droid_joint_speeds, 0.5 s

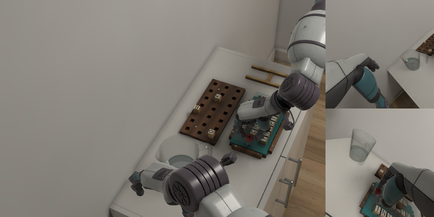R joints 142 20 -103 127 58 -77 98, 581 138 72, 2 1 -100, 96 29 2, 12, tips 20 36 153, 24 80 154, 9 55 87. L joints 90 109 -30 115 101 -71 16, 537 570 307, 0 1 -100, -100 0 0, 119, tips 22 14 152, 30 -130 154, 6 -130 154. Torso joints 277. Camera 138 923 1242, 48 -45 -75, -76 -64 -9

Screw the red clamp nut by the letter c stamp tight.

[0.00, 0.00, 0.00, 0.00, 0.00, 0.00, 0.00, 1.00, -0.034, 0.022, 0.000, 0.033, -0.021, 0.000, 0.000, 0.000, 0.000, 0.00, 0.00, 0.00, 0.00, 0.00, 0.00, 0.00, 0.00, 0.000, 0.000, 0.000, 0.000, 0.000, 0.000, 0.000, 0.000, 0.000, 0.000]
